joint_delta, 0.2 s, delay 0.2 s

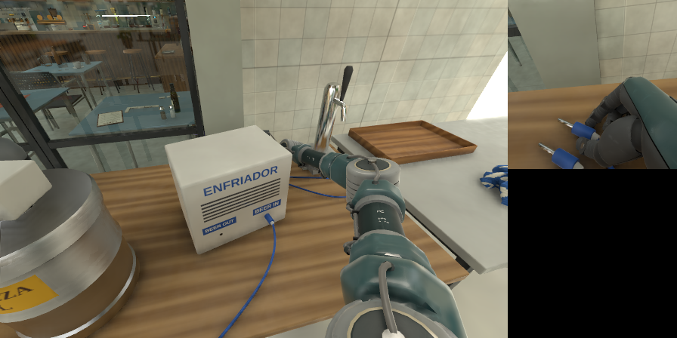R joints 68 69 -84 52 -64 22 -152, 654 -583 14, 51 43 -74, 65 -76 1, 6, tips 16 31 125, 15 60 126, 6 43 74, -10 40 66, -21 39 60. Torso joints 587. Base. Head -44 36. Camera 115 -66 524, 58 -56 -59, -70 -72 0

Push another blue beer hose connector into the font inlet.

R504506496507494503506494t502530487i506472486m500500495r500500495l501501496 B500500500
